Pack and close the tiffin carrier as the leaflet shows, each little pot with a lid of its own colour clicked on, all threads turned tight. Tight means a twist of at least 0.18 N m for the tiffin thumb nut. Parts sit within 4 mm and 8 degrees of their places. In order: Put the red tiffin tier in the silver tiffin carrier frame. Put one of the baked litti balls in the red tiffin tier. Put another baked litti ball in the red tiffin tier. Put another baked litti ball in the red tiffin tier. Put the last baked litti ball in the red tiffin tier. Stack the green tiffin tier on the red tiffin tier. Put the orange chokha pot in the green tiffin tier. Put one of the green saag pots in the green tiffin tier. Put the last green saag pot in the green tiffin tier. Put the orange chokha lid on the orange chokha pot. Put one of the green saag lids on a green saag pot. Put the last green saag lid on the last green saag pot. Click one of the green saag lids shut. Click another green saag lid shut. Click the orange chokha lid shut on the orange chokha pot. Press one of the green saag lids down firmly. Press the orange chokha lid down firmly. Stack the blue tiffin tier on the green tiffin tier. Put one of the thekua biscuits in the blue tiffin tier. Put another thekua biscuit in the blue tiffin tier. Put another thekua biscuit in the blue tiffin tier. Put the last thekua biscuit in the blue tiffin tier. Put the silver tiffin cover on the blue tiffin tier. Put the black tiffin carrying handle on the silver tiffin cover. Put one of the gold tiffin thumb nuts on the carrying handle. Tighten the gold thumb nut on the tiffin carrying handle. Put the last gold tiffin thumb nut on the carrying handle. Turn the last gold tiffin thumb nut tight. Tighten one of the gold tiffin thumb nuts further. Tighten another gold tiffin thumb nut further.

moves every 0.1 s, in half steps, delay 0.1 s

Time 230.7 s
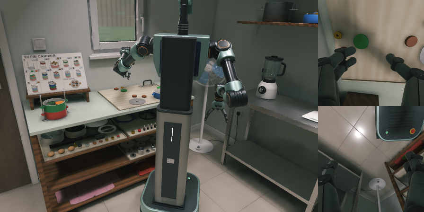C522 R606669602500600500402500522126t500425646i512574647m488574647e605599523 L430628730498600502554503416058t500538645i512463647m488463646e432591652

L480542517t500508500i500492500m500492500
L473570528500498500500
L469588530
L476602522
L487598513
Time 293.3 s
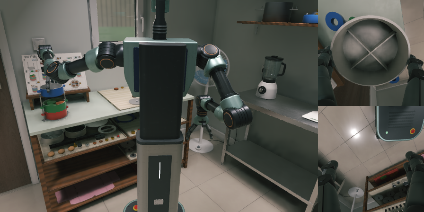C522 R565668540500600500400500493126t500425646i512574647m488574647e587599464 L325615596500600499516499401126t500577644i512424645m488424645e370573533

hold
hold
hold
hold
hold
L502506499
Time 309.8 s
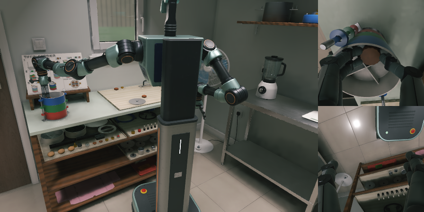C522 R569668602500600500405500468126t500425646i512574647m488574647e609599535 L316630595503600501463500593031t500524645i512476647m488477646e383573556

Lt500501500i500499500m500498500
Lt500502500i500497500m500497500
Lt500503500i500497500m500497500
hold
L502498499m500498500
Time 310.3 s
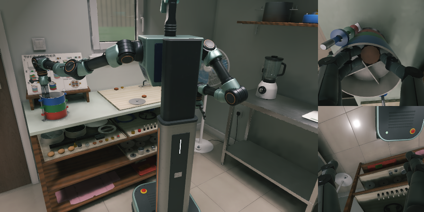C522 R569668602500600500405500468126t500425646i512574647m488574647e609599535 L316630595503600501463500593036t500527645i512473647m488474646e383573555

Lt500502499m500498500
L502486499m500498500
L502466499m500498500
L504440500502502499500t500501500m500499500
L512420500500504500500t500500501i500499500
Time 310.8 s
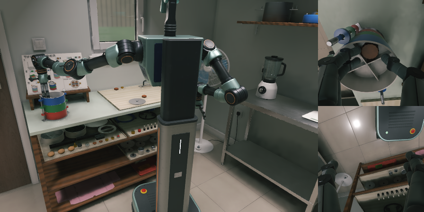C522 R569668602500600500405500468126t500425646i512574647m488574647e609599535 L316626595503600501463500593039t500529644i512473647m488472646e383573555

L527420507499514503500t500500501
L554444516500528504500t500500501
L577470523501540506500
L593498530500550507500
L605520535500556507500
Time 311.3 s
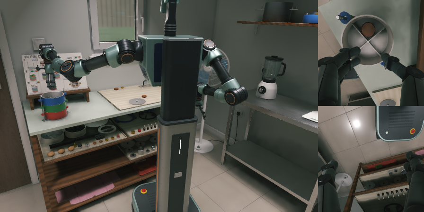C522 R569668602500600500405500468126t500425646i512574647m488574647e609599535 L328611599498600501487499599040t500529646i512472647m488472646e382573545

L612538538498558508500
L606548536498558508500
L601554535497554507500
L591552531496548505500
L568540524498536504500
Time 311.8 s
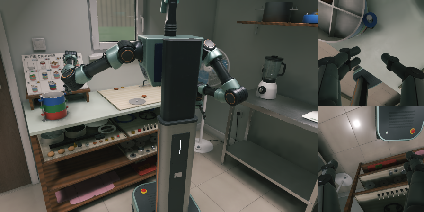C522 R569668602500600500405500468126t500425646i512574647m488574647e609599535 L356623609490600501539503592040t500529646i512472647m488472646e386582536

L543526514499522503500
L521512504498510501500
L507502500
hold
hold
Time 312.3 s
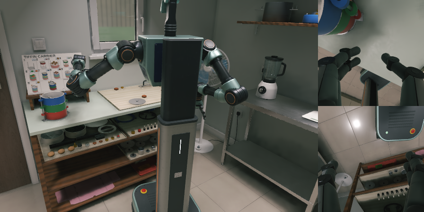C522 R569668602500600500405500468126t500425646i512574647m488574647e609599535 L364629612489599501551505586040t500529646i512472647m488472646e391591538

B500500499
B501501493
B503503482
B506504471
B508505461
R501500502 B510507450
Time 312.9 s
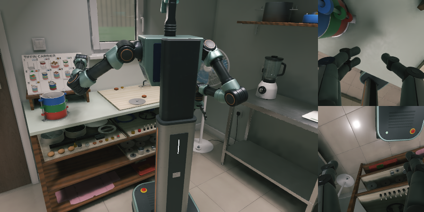C522 R571668600500600500404500473126t500425646i512574647m488574647e607599531 L366628620489599501555505583040t500529646i512472647m488472646e390591545

B511508442
B512509436
B514510428
B515510424
B515510422
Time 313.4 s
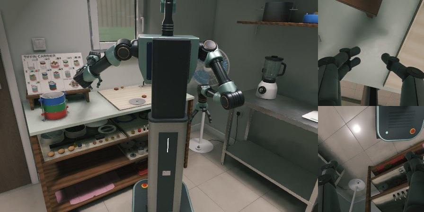C522 R576668592500600500400500495126t500425646i512574647m488574647e597599516 L381628657489599504573505569040t500529646i512472647m488472646e387591578

B515510422
B515510422
B514510425
B513510430
B512509437
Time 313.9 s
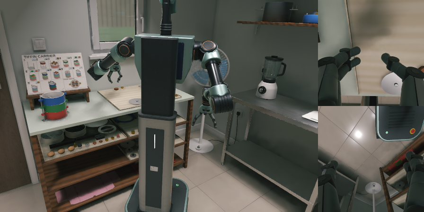C522 R581668580500600500403500525126t500425646i512574647m488574647e578599501 L413629699491599507590505544040t500529646i512472647m488472646e396591622

B511507444
B509506452
B507505462
B505504472
B503503483
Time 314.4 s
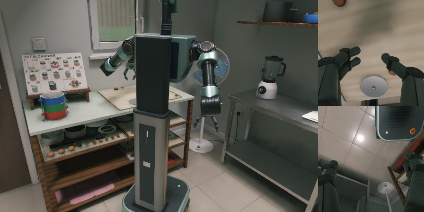C522 R582668571500600500410500544126t500425646i512574647m488574647e563599494 L442629722492599508597505525040t500529646i512472647m488472646e410591649

hold
hold
hold
hold
hold
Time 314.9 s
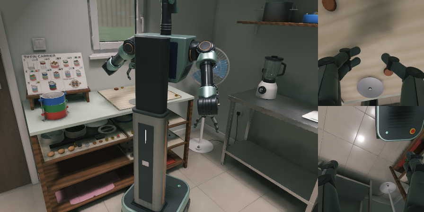C522 R582668570500600500411500546126t500425646i512574647m488574647e561599494 L446629724493599509597505522040t500529646i512472647m488472646e412591653

L497500499t500501500
L477506509t500508500i500492500m500492500
L454512521
L429522534
L411530542
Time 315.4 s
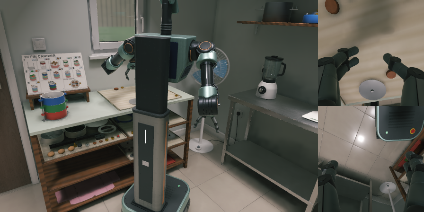C522 R582668570500600500411500546126t500425646i512574647m488574647e561599494 L441630727493599509597505523051t500534646i512467647m488467646e409588653

L399532549
L397532550503498501500
L400532551
L407530547
L428522536
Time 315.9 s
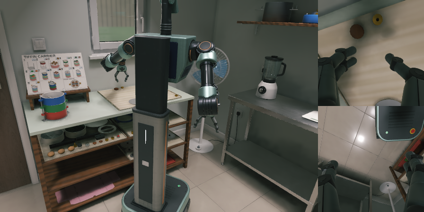C522 R582668570500600500411500546126t500425646i512574647m488574647e561599494 L414640740493599508597505523056t500537646i512464647m488464646e409584656

L452514525
L476506510501500502500
hold
hold
hold
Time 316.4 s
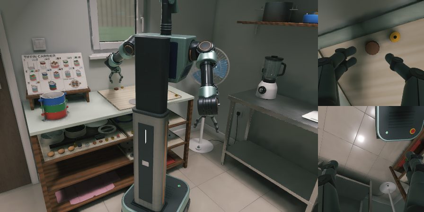C522 R582668570500600500411500546126t500425646i512574647m488574647e561599494 L403644746493599509597505523056t500537646i512464647m488464646e414583661

hold
hold
L502496499
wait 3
L503516498
L505536497
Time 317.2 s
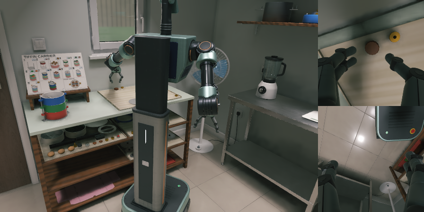C522 R582668570500600500411500546126t500425646i512574647m488574647e561599494 L403644746493599509597505523056t500537646i512464647m488464646e414583661

L502552496
L502560496
L502552496
L502534499
L499516498
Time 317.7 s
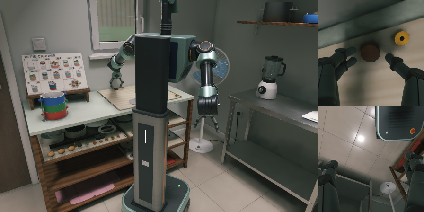C522 R582668570500600500411500546126t500425646i512574647m488574647e561599494 L404659745493599508597505523056t500537646i512464647m488464646e420587663

hold
L501498497
hold
Lt500496500i500504500m500504500
Lt500488500i500512500m500512500
Lt500488500i500512500
